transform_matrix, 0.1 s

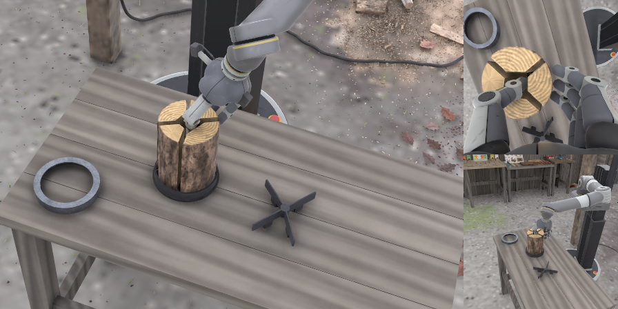R 506 330 178, 5 -35 -94, -99 7 -8, 50, tips 0 -37 176, 30 29 178, 0 36 178, -30 31 178. Camera 1458 968 1369, -57 -33 -75, -58 81 8
matrix: -0.090 -0.995 0.047 0.506 -0.936 0.068 -0.345 0.330 0.340 -0.075 -0.937 0.178; gripper: 0.050; thumb: 0.000 -0.037 0.176; index: 0.030 0.029 0.178; middle: 0.000 0.036 0.178; ring: -0.030 0.031 0.178

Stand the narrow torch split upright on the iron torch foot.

matrix: -0.090 -0.995 0.048 0.506 -0.936 0.068 -0.345 0.330 0.340 -0.076 -0.937 0.178; gripper: 0.055; thumb: 0.000 -0.040 0.176; index: 0.030 0.037 0.178; middle: 0.000 0.038 0.178; ring: -0.030 0.038 0.178
